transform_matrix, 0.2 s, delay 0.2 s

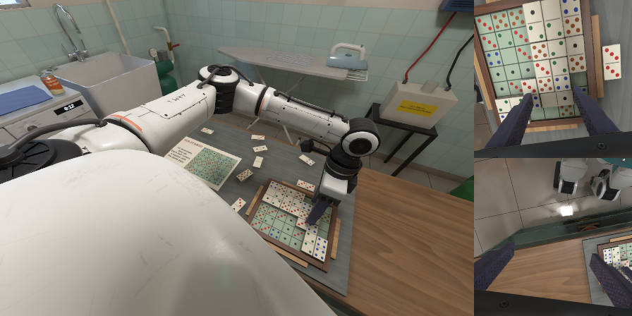R 322 -189 271, 0 0 -100, 0 100 0, 128. L 456 96 60, -8 -3 -100, 94 33 -9, 68. Base. Head 49 46. Camera 123 60 535, 46 52 -72, 75 -66 0
right matrix: -1.000 0.000 0.001 0.322 0.000 1.000 0.001 -0.189 -0.001 0.001 -1.000 0.271; gripper: 0.128
left matrix: -0.333 0.939 -0.081 0.456 0.943 0.332 -0.027 0.096 0.002 -0.086 -0.996 0.060; gripper: 0.068
base: 0.000 0.000 0.000
head: 0.850 0.803

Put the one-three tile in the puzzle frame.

right matrix: -1.000 0.000 0.002 0.322 0.000 1.000 0.000 -0.188 -0.002 0.000 -1.000 0.271
left matrix: -0.242 0.969 -0.050 0.394 0.970 0.242 -0.015 0.168 -0.003 -0.052 -0.999 0.070
head: 0.847 0.803
